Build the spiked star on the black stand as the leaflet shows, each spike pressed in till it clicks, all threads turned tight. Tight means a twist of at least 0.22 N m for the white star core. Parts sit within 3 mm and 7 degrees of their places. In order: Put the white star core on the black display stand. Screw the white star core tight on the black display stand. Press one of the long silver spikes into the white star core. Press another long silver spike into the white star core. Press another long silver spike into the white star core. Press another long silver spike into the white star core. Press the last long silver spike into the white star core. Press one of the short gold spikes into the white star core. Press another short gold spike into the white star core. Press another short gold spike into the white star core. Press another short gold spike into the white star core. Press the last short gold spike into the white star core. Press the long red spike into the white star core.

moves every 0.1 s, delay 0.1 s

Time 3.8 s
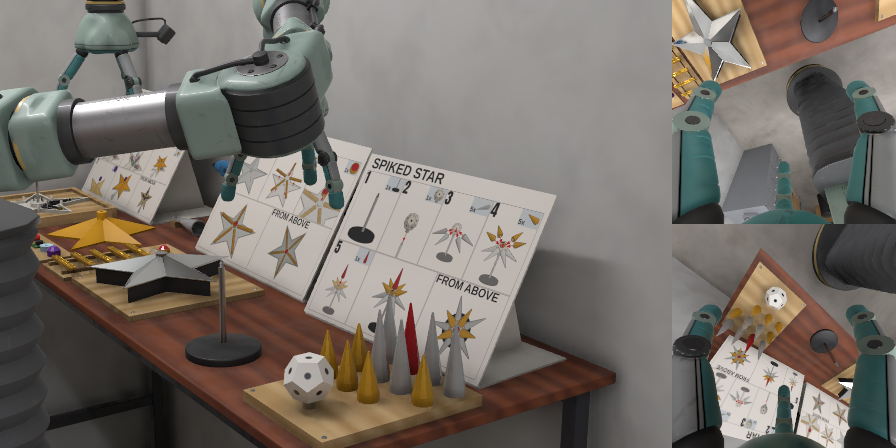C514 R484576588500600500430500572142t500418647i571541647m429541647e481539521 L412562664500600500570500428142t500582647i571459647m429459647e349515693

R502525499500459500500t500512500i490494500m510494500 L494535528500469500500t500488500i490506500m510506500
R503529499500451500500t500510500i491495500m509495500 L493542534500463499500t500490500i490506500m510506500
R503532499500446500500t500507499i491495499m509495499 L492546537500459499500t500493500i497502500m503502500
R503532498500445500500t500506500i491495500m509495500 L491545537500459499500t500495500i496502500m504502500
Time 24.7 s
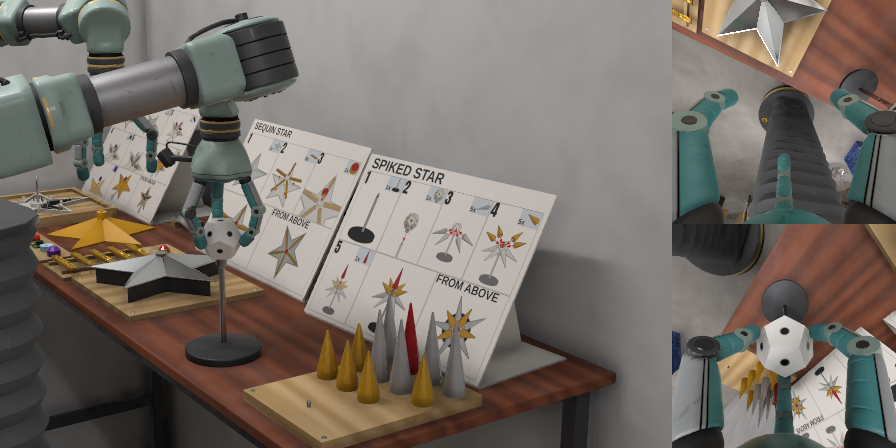C514 R456607645500600500579501561060t500462647i535520646m470518646e473534578 L407588685500600500600500500113t500565646i556468647m444468647e339534703

R499498498500568499500
R499498499500568499500m508493498
R498498499500568500500
R498498499500568500500
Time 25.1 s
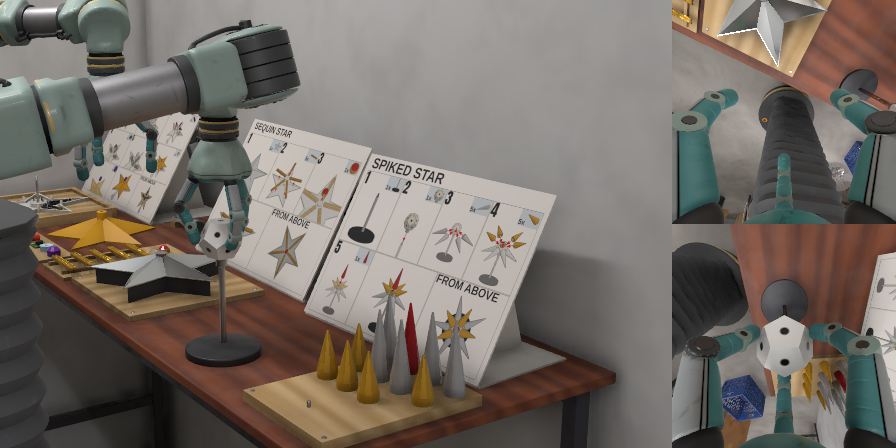C514 R456607645500600500599500489060t500462647i535520646m470517646e474536577 L407588685500600500600500500113t500565646i556468647m444468647e339534703

R498498499500568500500e502515501
R498499499500568500500
R499499499500568500500
R499498499500568500500
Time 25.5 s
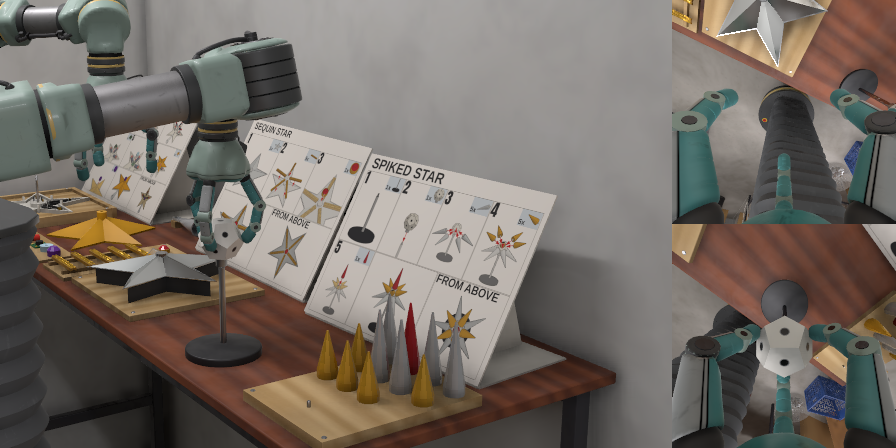C514 R455607645500600500563501422059t500462647i534520646m469517647e474540577 L407588685500600500600500500113t500565646i556468647m444468647e339534703

R499498500499568500500
R499499500499568500500
R499499500499568500500i491493498m510494496
R499499500500568500500
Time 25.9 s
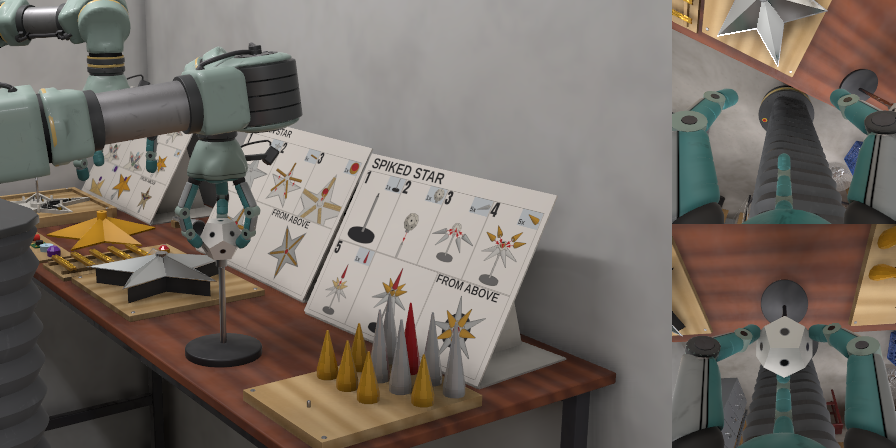C514 R455607645500600500490500400059t500462647i534520646m469517647e475544577 L407588685500600500600500500113t500565646i556468647m444468647e339534703

R499499500500568500500
R500499500500568500500
R500498499500567500500
R500498499500567500500
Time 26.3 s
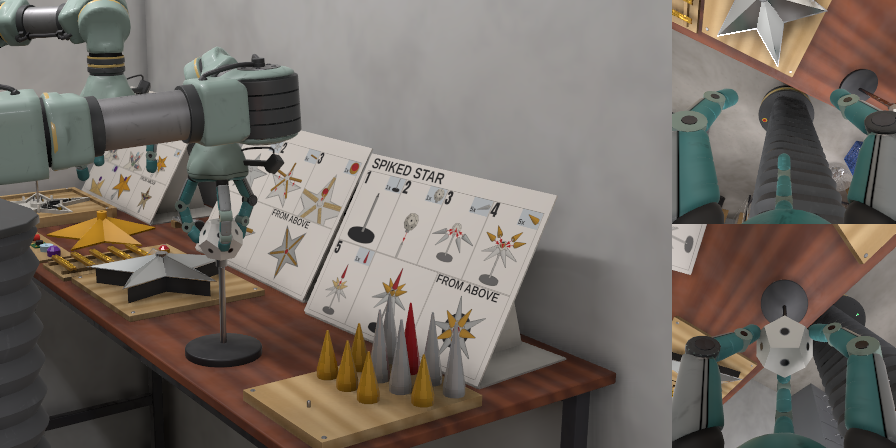C514 R455607646500600500423500436059t500462647i534520646m470517646e475548578 L407588685500600500600500500113t500565646i556468647m444468647e339534703

R500498499500568500500
R501499499501568501500e499520503 Le501501500
R501498499501568500500
R501499499501568500500i491492498m509493497
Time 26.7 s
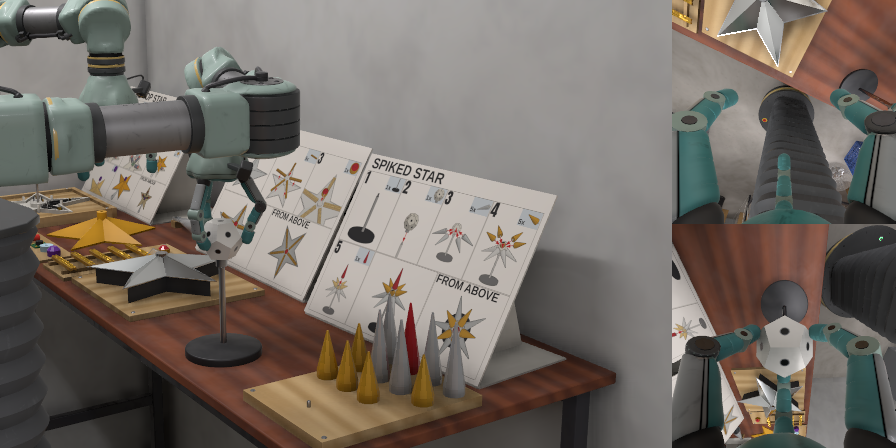C514 R455607646500600500400500508059t500462647i534520646m470517646e475552578 L407588685500600500600500500113t500565646i556468647m444468647e339534703

R500499499500568500500
R500499498501568500500
R500499498501567500500
R500499498501556500500
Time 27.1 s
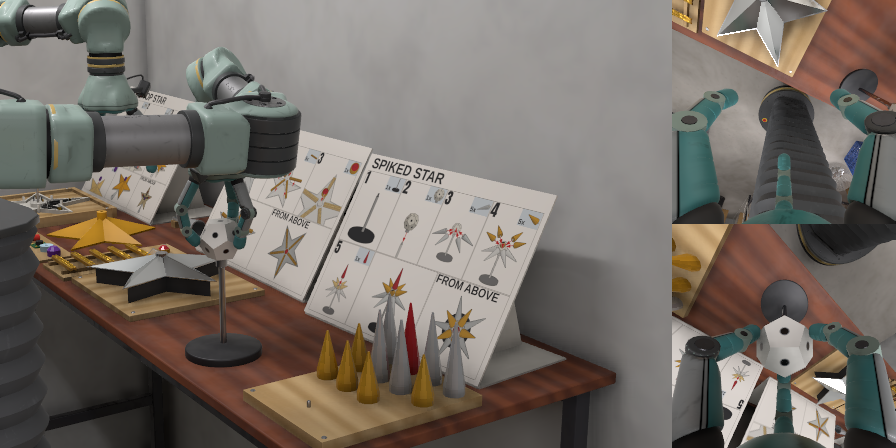C514 R456607646500600500435500576059t500462647i535520646m470517646e474558579 L407588685500600500600500500113t500565646i556468647m444468647e339534703

R500499499500535500500
R499498499500516500500
Rm508492497
R499499499
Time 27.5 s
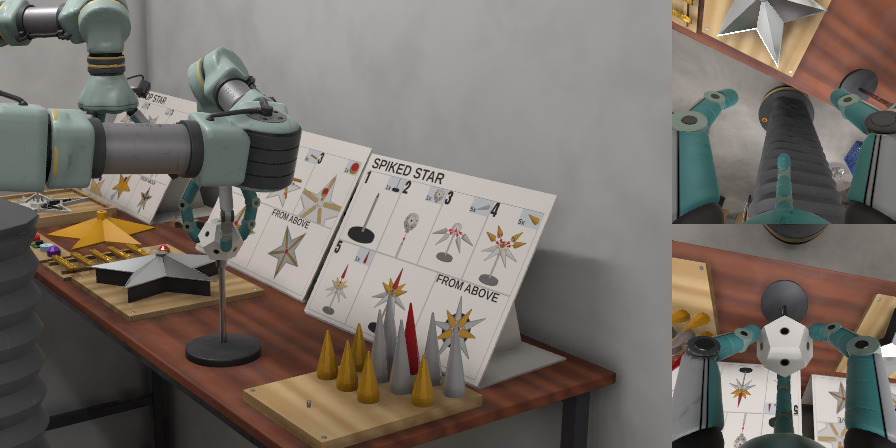C514 R456607646500600499479500598059t500462647i535520646m470517646e474562579 L407588685500600500600500500113t500565646i556468647m444468647e339534703

hold
Rt500508499i493494499m506494498
Rt500503500i497498500m502498500
Rt500499500i501500500m499500500
Rt500498500i502501500m498501500
Rt500497500i503502500m497502500
Rt500496500i504502500m497502500
Rt500491500i507504500m491506500
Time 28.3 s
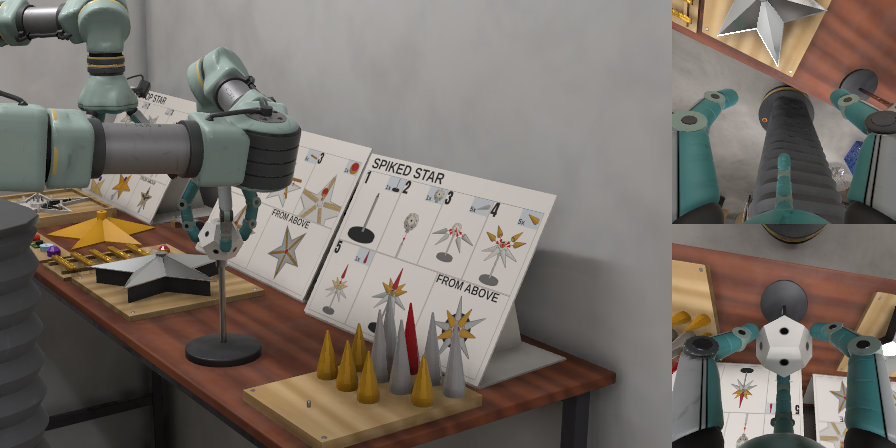C514 R456607646500600500480500598065t500459647i537521647m467518647e474562579 L407588685500600500600500500113t500565646i556468647m444468647e339534703

Rt500493500i505503500
hold
Rm497502500
R499498499500497500500
